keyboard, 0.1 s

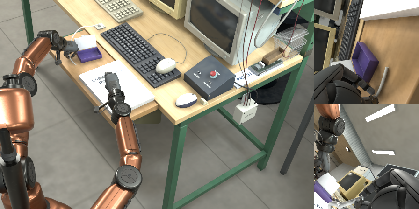R -106 1314 1448, -22 51 83, -14 -86 49, 0, tips 13 32 104, 14 47 105, 6 37 53, -8 36 47. L -284 1384 1653, -17 93 33, -86 2 -52, 0, tips 12 -32 104, 14 -47 105, 5 -37 60, -8 -34 54. Camera 1399, 5 71 70, 100 -8 0

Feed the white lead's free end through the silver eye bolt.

L> a2 r3 w3 z10
